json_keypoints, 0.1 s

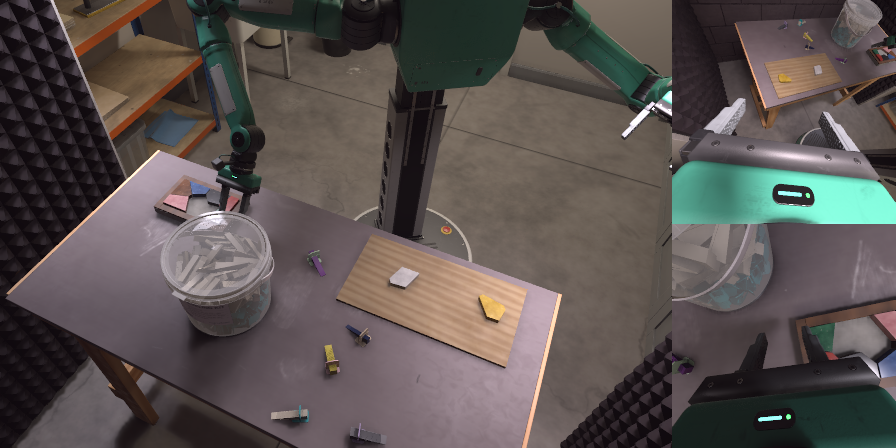R 336 -642 90, 45 -33 -83, -59 -81 0, 51. L 555 316 386, 34 -70 -63, -88 -47 5, 110. Base. Camera 1322 -504 1149, -65 10 -76, 15 99 0
{"right": {"points": [282.4, -602.4, 189.5, 357.3, -613.2, 89.7, 315.1, -670.7, 89.8]}, "left": {"points": [514.8, 400.8, 461.1, 497.8, 285.9, 389.4, 612.5, 346.6, 382.6]}, "base": [0.0, 0.0, 0.000]}

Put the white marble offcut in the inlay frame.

{"right": {"points": [305.5, -558.4, 192.3, 384.6, -541.7, 92.6, 349.1, -625.8, 92.1]}, "left": {"points": [515.5, 400.7, 460.8, 498.4, 285.8, 389.2, 613.2, 346.5, 382.4]}, "base": [0.0, 0.0, -0.001]}
